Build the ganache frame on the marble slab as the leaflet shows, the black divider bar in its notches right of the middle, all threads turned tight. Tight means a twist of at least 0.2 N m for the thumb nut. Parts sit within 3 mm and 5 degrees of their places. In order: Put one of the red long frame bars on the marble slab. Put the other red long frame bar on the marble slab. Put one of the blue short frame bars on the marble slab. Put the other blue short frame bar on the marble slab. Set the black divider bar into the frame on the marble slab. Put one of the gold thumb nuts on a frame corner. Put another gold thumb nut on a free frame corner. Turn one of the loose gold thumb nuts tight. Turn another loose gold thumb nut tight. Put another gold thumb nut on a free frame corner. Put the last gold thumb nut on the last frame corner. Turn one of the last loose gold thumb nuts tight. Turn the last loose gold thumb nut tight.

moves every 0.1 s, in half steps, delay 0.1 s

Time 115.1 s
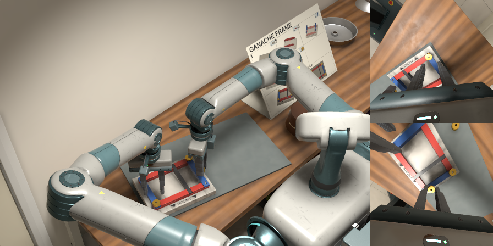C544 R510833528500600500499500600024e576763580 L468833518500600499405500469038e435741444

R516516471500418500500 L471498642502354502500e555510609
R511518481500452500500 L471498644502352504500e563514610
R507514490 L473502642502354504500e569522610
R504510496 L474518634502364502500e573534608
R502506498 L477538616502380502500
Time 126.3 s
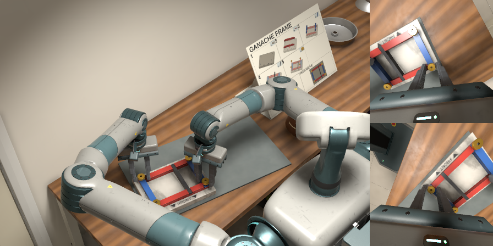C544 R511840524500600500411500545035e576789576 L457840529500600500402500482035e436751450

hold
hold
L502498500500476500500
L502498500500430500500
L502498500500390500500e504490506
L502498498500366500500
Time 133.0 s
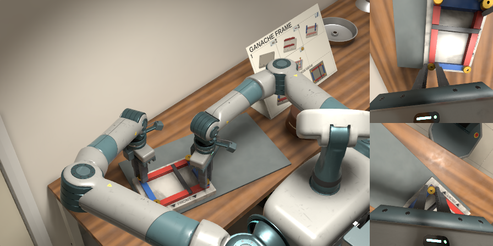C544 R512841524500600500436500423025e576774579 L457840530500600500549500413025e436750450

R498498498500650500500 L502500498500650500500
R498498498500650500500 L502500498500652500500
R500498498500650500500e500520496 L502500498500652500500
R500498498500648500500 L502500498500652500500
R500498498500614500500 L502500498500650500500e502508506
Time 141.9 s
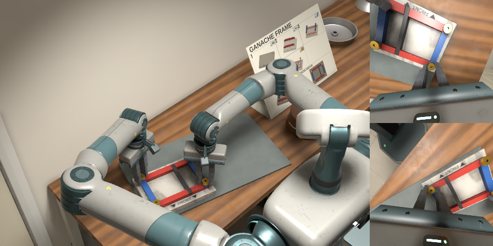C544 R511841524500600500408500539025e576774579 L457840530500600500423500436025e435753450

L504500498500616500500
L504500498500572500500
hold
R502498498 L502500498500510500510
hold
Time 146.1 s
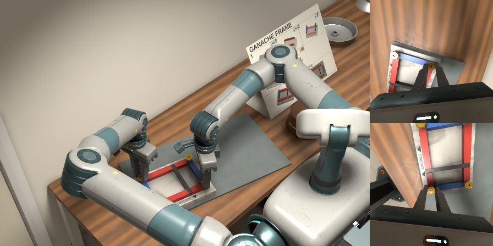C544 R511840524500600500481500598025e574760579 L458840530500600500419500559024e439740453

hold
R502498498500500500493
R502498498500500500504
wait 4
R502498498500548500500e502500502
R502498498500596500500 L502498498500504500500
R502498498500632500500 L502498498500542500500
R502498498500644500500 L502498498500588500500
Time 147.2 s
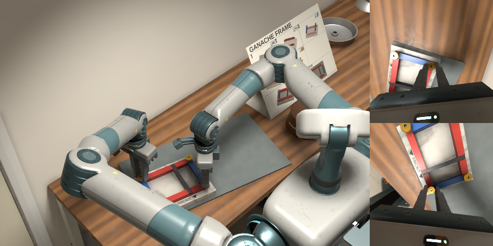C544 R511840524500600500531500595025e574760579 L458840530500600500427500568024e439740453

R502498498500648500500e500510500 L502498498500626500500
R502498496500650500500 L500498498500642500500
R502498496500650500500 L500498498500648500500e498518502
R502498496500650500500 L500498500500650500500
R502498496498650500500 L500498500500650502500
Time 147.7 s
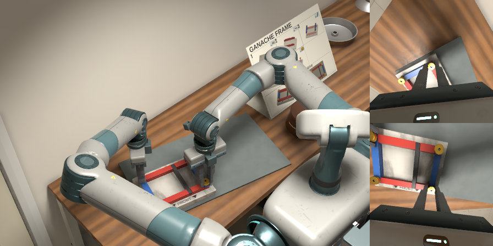C544 R511840524500600500598500520025e574762580 L458840529500600500518500598024e437743452

R500498496498652500500 L500498500500650502500
R500498496498652500500 L500498500502652500500
R500498496498652502500e500514498 L500498500502652500500
R500498496500650502500 L500498502502652500500
R500498496500650502500 L502498502502650500500e500512504
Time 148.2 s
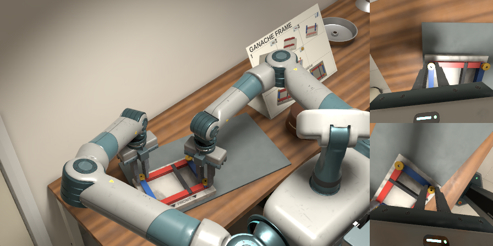C544 R512840524500600500572500431025e575765580 L458840529500600500591500542024e437747451

R498498496500650502500 L502498502500650500500
R498498496500652502500 L502498502500650500500
R498498496500652502500 L502498502500652500500
R498498496500652502500 L502498502502652498500
R498498498500650502500e500514498 L504498502502652498500
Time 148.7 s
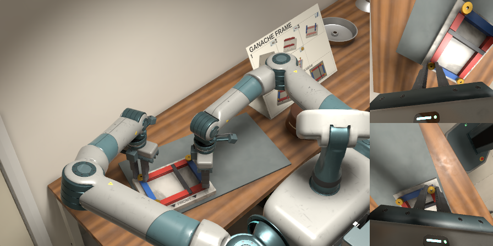C544 R512841524500600500464500407025e575769579 L457840529499600500574500432024e436749450

R498498498500650502500 L504498502500650498500e500512502
R498498498500650502500 L504498502500650498500
R498498498500652502500 L504498502500652498500
R498498500500652502500 L504498500500652498500
R498498500500652500500 L504498500500652500500e500510502
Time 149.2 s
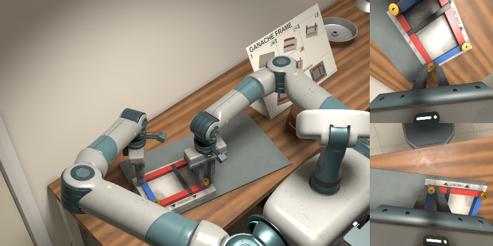C544 R511841524500600500403500476025e575772579 L457840530500600500487500401024e435752450

R500498500500648500500 L504498500500652500500
R500498500500612500500 L504498500500650500500
R500498500500566500510 L504498498500650500500
L504498498500616500500
R500498500500510500500 L504498498500572500500
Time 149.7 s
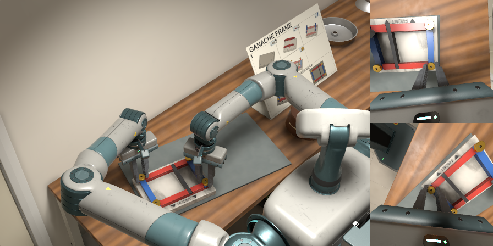C544 R511841524500600500410500544035e576775579 L457840530500600500408500460024e435753450

R502498498
L504498498500512500511
hold
hold
hold
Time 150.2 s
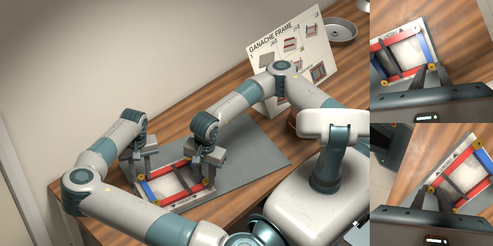C544 R511841524500600500411500545035e576775579 L458840530500600500404500473035e435754450

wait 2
L502498498500452500500e502496504
R502498498500496500500 L502498498500404500500
R502498498500460500500 L502498500500368500500
R502498498500414500500 L502498500500356500500e504494508
R502498500500380502500e498482502 L502498500500352500500
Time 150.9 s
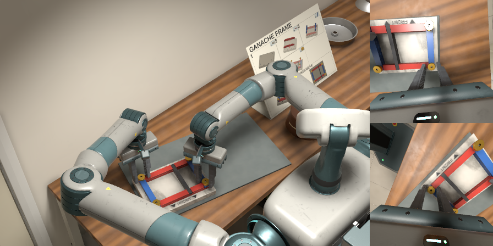C544 R511841524500600500406500535035e576775579 L458840530500600500429500430035e435752450

R502498500500364502500 L502496498500350500500
R502498500502358502500 L500496498500348500500
R502498498502356500500 L500496498500348500500
R502498498500356500500 L500498498500348500500e504490508
R502498498500356500500 L502498498500350500500
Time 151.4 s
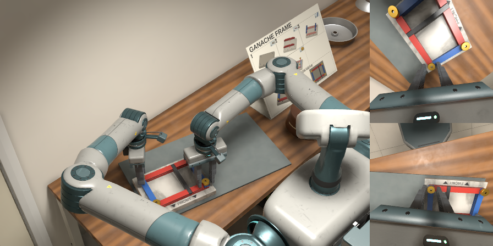C544 R511841524500600500418500443035e575771579 L458840530500600500527500404035e436751450

R502498500500356500500e500482502 L502498500500350500500
R502498500500354500500 L502498500500350500500
R500498500500354500500 L502496500500350502500
R500498498500356500500 L502498498500350502500
R502498498500356500500 L502498498500350500500
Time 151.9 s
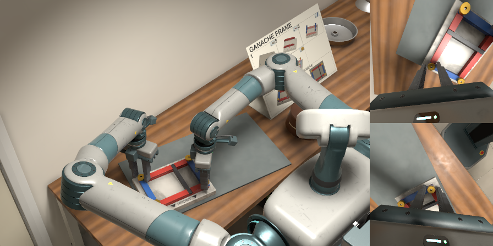C544 R511841524500600500506500400035e575767579 L458840530500600500597500477035e436748451

R502498498500356500500e498484500 L502498498500348500500e504492506
R502498498500356500500 L502498498500348500500
R502498500500356500500 L502498500500348500500
R502498500500356500500 L502498498500350502500
R502498500500354500500 L502496500500350502500e506486508
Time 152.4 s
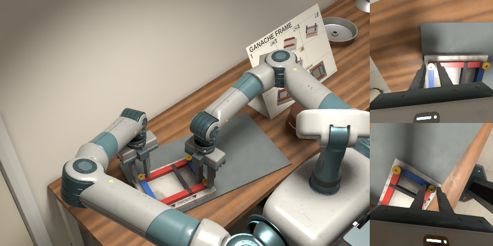C544 R511840524500600500588500452035e574765580 L458840530500600500567500574035e437746451

R502498498500354500500 L502496500500350502500
R502498498500356500500e496486498 L502498498500350500500
R502498498500356500500 L502498498500350500500
R500498500500356500500 L502498498500350500500e509480509
R502498498500356500500 L502498498500352500500
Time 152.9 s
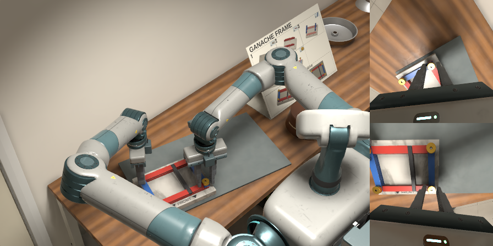C544 R511840524500600500581500559035e574762580 L458840530500600500458500591035e438742452

R502498500500354500500 L502498498500386500500
R502498500500350500500 L500496500500432500484
R500498500500348500500
R500498498502352500500e494484498 L500498498
R502498498502388500500 L502498498
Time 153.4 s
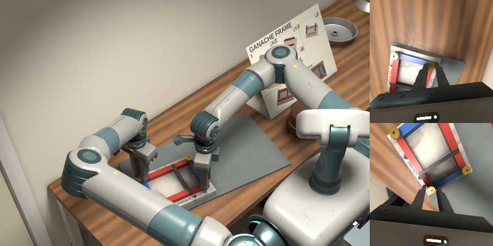C544 R511840524500600499499501600035e574760579 L458840530500600500420500559024e439740453

R502498498500434500485
R502498498500472500500 L502498498500500500494
hold
hold
R502498498500498500494
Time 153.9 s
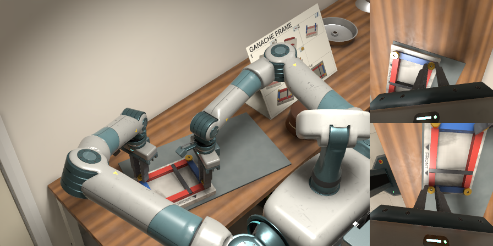C544 R511840524500600500461500592025e573759579 L458840530500600500419500559024e439740453

hold
hold
hold
R502498498500548500500
R502498498500596500500
R502498498500634500500
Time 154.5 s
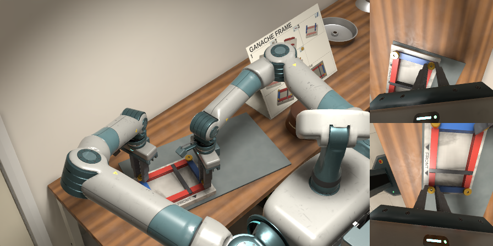C544 R511840524500600500472500596025e574759579 L458840530500600500419500559024e439740453

R502498498500646500500 L502498498500508500500
R502498498500650500500 L502498498500548500500
R502498498500652502500e504512502 L502498498500594500500
R502498498500652502500 L502498498500628500500
R502498496500652502500 L502498498500644500500
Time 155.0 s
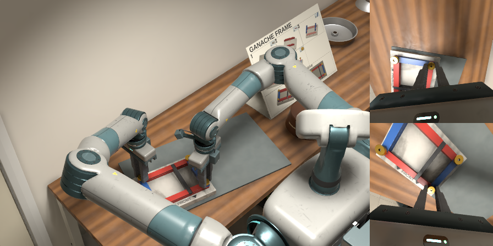C544 R511840524500600500568500573025e574762579 L458840530500600500441500581024e438741452

R502498496498652500500 L500498498500650500500
R500498496498652500500e500510500 L500498500500652500500
R500498496498652500500 L500498500500652500500e498518500
R500498496498652502500 L500498500500652500500
R500496496500652502500 L500498500502652500500
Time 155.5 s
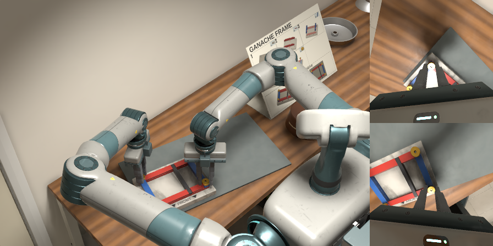C544 R511841524500600500594500465025e574763579 L458840529500600499551501586024e437745452

R500496496500652502500 L502498500502652500500
R500496496500652502500 L502498500502652500500
R500496496500652502500 L502498502500652500500e500516504
R500496498500652502500 L502498502500652500500
R500496498500654502500 L502498502500654498500
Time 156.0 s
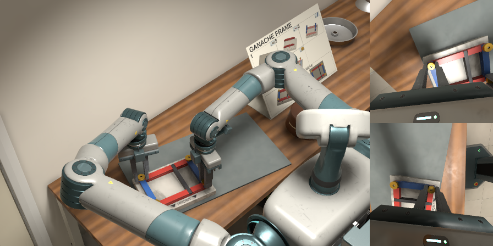C544 R511841524500600500525500403024e575767579 L457840529500600500600500508024e436748451

R498496498500654502500e502516500 L502498502502654498500
R498496498500654502500 L502498500502654498500e498512498
R498496498500652502500 L502498500502652500500
R500496498500652502500 L504498500500652500500
R502496498500654500500 L504498500500652500500
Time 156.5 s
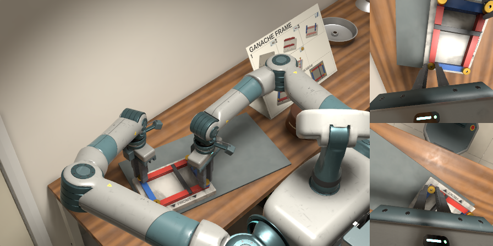C544 R511841524500600500427500432026e575770579 L457840529500600500554500416024e436750450

R502496496498654500500e502520498 L504498500500652500500
R500498498500654500500 L504498500500654500500
R500498498500646502500 L502498500500654500500e500512502
R500498500500606500500 L500498500500654500500
R500498500500560500510 L500498500500654500500
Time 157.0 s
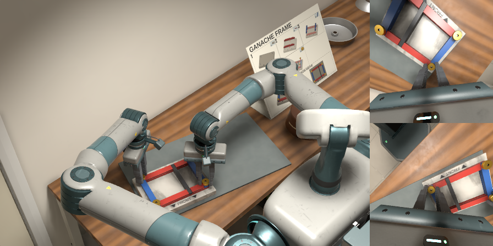C544 R511840524500600500404500529026e576774579 L458840529500600500452500412025e435752450

L502498500500654500500e502508506
L504498500500646500500
L504498498500606500500
L504498498500560500510
L502498498500526500510
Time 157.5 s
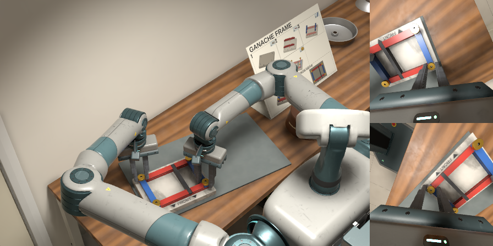C544 R511840524500600500411500545036e575774579 L458840530500600500400500490036e435753450

hold
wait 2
L502498500
hold
hold
R502482498 L502480498
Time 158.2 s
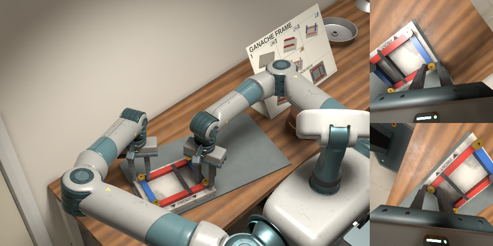C544 R511840524500600500411500545036e575774579 L458840530500600500400500494035e435753450

R504460500 L502460496500498500500
R512430503500496500500 L497428488500496500500
R527408508500492500506 L490406475500492500507
R551400517500486500500 L479400451500486500500
R572408524500480500503 L470408430500478500500
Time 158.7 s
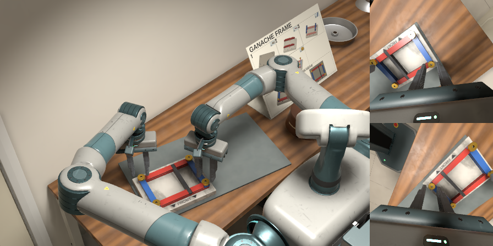C544 R513829525500600500410500543042e578767581 L457829528500600500400500491042e434746445

R578428525500478500500 L467428426500478500503
R567446522500480500500 L472446436500480500500
R545468515 L483466457
hold
R510494503
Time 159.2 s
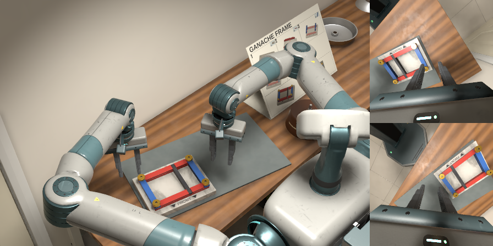C544 R526817529499600500405499531045e589760585 L451817515500600501402500479045e430741433

L500498498498498500500
hold
hold
hold
hold
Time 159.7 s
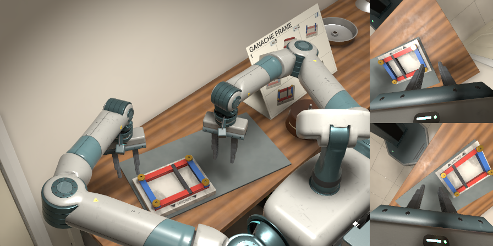C544 R527817529500600500405500531045e589760585 L451816515500600500403500478045e430741433

hold
R502498498500498500500
hold
hold
hold
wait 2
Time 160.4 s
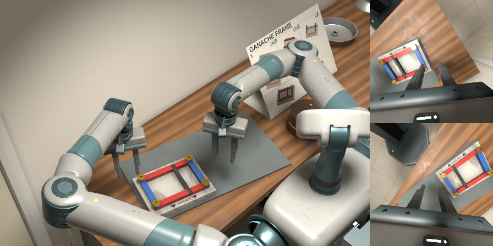C544 R527816529500600500405500530045e589760585 L451816515500600500403500478045e430741433

hold
hold
hold
hold
hold
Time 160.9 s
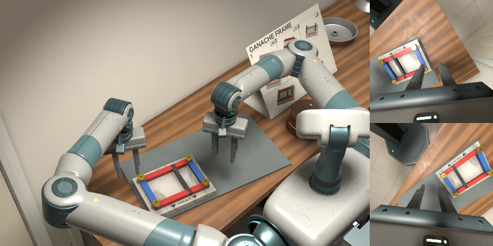C544 R527816529500600500405500530045e589760585 L451816515500600500403500478045e430741433

done
